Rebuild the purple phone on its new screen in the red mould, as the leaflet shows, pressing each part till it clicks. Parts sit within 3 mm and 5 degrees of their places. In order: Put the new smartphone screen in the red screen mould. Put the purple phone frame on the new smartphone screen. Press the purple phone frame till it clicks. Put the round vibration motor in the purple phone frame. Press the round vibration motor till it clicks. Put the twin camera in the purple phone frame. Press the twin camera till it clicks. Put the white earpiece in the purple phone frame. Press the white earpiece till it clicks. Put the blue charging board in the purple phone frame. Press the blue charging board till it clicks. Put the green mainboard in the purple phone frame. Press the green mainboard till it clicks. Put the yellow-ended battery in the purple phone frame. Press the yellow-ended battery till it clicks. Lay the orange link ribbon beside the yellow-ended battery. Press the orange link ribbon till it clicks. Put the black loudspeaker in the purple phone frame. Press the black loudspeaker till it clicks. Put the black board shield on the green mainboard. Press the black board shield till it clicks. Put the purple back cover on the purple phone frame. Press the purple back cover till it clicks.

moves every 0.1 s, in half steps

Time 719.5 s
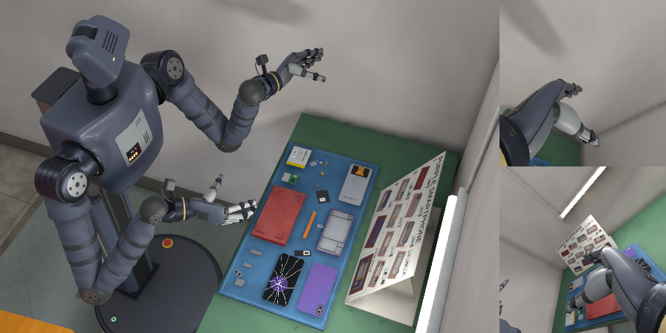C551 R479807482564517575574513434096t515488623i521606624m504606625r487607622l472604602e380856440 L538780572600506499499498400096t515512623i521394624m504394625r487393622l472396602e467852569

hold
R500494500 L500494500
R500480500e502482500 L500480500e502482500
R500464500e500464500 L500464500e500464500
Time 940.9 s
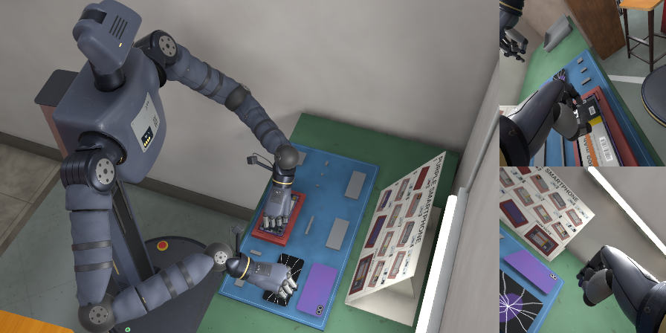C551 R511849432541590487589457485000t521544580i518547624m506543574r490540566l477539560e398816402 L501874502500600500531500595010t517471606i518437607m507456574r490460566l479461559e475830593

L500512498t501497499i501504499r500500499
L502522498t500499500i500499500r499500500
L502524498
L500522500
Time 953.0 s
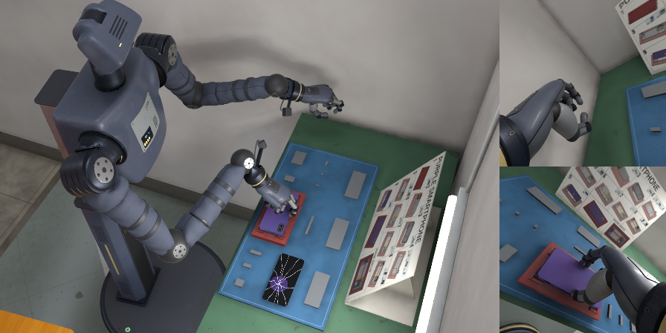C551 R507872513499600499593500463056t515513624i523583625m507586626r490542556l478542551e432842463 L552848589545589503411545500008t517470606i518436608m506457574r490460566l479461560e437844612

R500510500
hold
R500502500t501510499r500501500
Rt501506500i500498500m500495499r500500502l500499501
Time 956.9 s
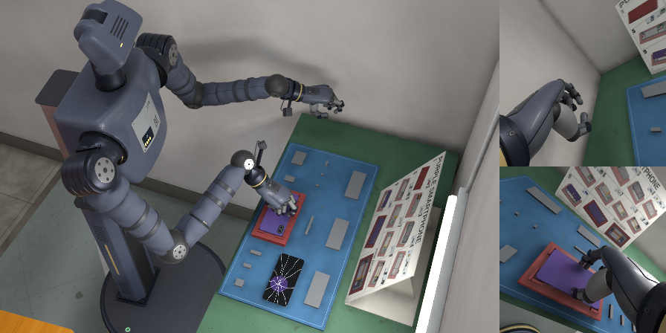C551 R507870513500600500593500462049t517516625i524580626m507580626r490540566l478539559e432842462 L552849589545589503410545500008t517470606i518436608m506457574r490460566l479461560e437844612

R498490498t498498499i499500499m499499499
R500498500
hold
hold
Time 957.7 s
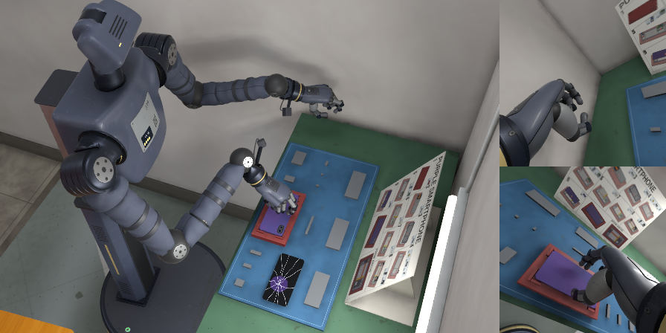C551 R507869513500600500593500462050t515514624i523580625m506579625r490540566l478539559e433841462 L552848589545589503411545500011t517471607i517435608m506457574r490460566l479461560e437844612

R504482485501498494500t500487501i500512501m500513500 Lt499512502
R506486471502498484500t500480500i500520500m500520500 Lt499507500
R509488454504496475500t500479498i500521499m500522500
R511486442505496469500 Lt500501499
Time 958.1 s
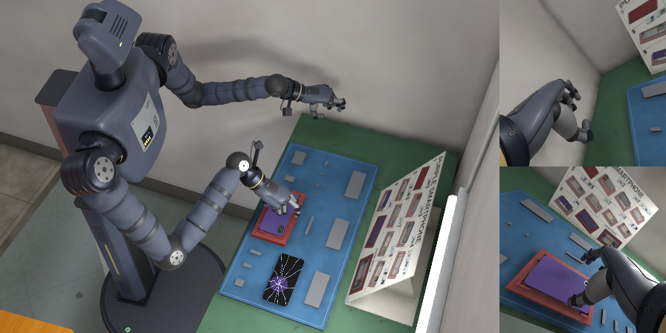C551 R508865507511599502593490464090t515495624i524600625m506599626r490540566l478539559e430842455 L552848589545589503411545500028t516483607i516423608m506457574r490460566l479461560e437844612

R516484431505494465500i500506499
R517482425503494465500e455492416
R521480416499494468500t500499500e460484413
R524478407496494474500e467476418
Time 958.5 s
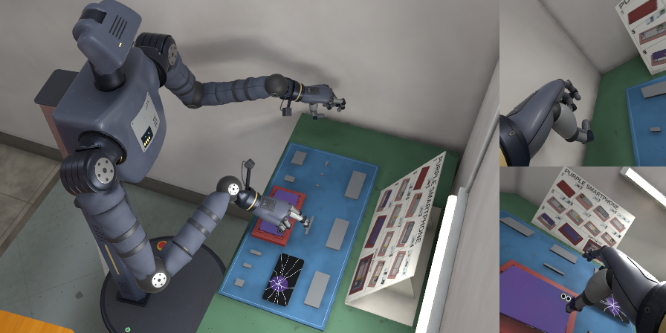C551 R513861491535594504589468468096t515488623i524606624m506606626r490540566l478539559e420840438 L552848589545589503411545500029t516483607i516423608m506457574r490460566l479461560e437844612

R528476405493494481500e476470425
R528476409492494487500
R525480423491496493500
R517484443492498499500
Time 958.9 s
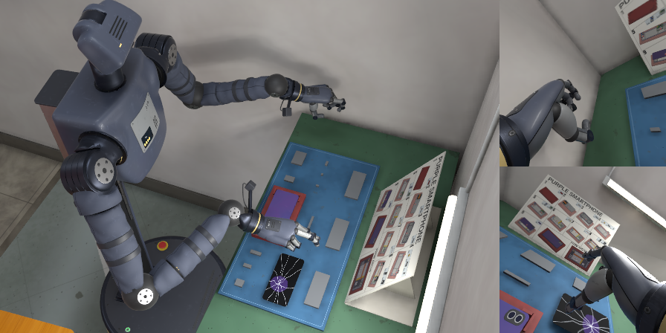C551 R519856472544590501587457474096t515488623i524606624m506606626r490540566l478539559e417834424 L552848589545589503411545500029t516483607i516423608m506457574r490460566l479461560e437844612

R509490468
hold
hold
R500500502500500498500
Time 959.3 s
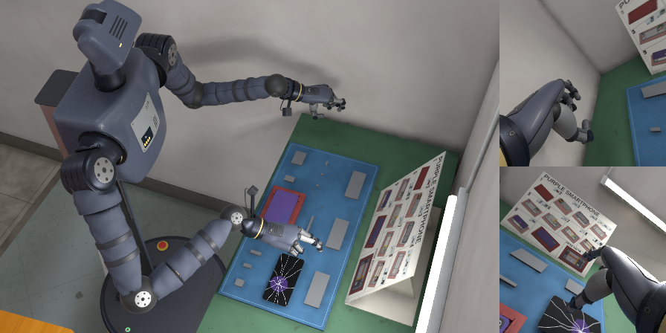C551 R520855468544590499587457475096t515488623i524606624m506606626r490540566l478539559e417832422 L552848589545589503411545500029t516483607i516423608m506457574r490460566l479461560e437844612

hold
hold
hold
hold
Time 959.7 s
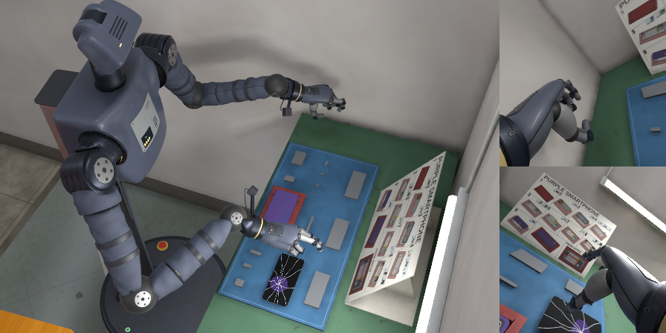C551 R520855468545589499586456475096t515488623i524606624m506606626r490540566l478539559e416832422 L552848589545589503411545500029t516483607i516423608m506457574r490460566l479461560e437844612

hold
hold
hold
hold
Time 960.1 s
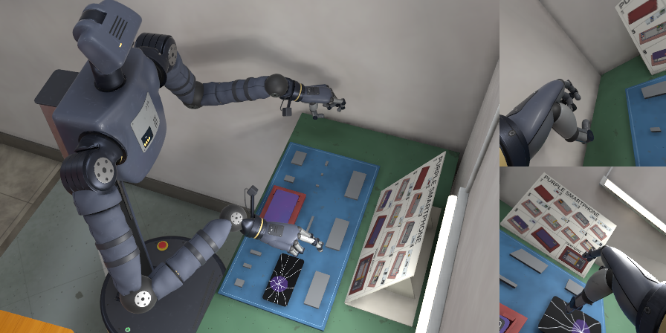C551 R520855468545589499586457475096t515488623i524606624m506606626r490540566l478539559e416832422 L552848589545589503411545500029t516483607i516423608m506457574r490460566l479461560e437844612

done
